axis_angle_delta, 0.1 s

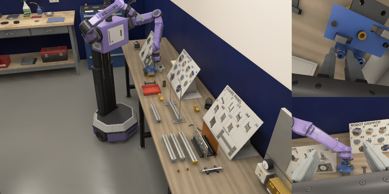R 389 48 560, 47 67 -57, 82 -57 0, 94. L 462 155 83, 0 0 -100, -88 47 0, 23. Base. Camera 1741 -1558 1138, -53 65 -54, 78 63 -2

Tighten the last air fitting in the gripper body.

left position: -0.4 0.1 0.0; rotation: 0.00 0.00 1.00 41.5
base: 0.0 0.0 0.0
